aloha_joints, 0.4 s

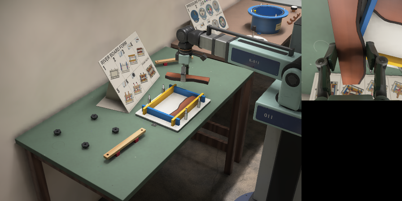R joints 98 89 56 56 0 -89 -27, -31 -567 110, -1 0 -100, 95 32 -1, 50. Torso joints 655. Base. Camera 1364 266 994, -67 -51 -54, -59 80 -1
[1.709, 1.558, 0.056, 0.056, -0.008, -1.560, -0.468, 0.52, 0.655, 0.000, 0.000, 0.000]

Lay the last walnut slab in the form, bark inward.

[1.623, 1.575, 0.055, 0.055, -0.002, -1.580, -0.744, 0.42, 0.655, 0.000, 0.000, 0.000]
